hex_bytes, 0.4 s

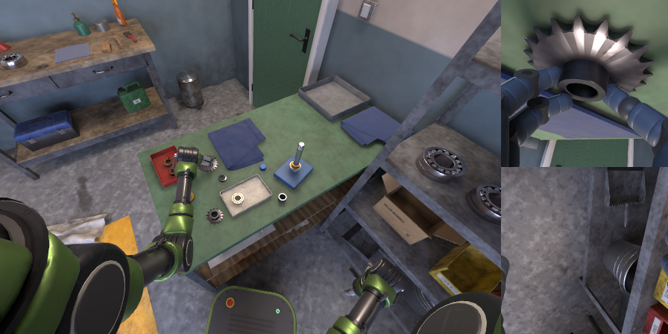R 433 920 120, 32 91 28, 69 -42 58, 126, tips 0 -75 146, 12 74 147, -12 74 147. L -215 796 620, 37 82 44, -87 13 48, 27, tips 0 23 144, 12 -26 146, -12 -17 144. Base. Camera 1642, 0 81 59, 100 0 0

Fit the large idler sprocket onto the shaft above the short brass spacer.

8008008008008008000008008008008008008008008008007527C4714800800800EA78007C27D68008527C480082B7EC800800800
